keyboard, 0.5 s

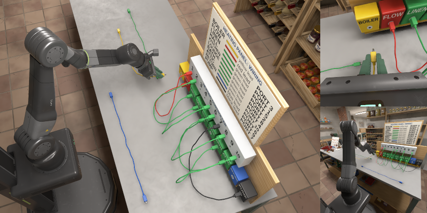R -2 1060 828, 60 79 13, 21 0 -98, 13. Base. Camera 1178, 0 85 52, 100 0 0

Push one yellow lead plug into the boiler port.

> d54 f21 w13 q6 x13
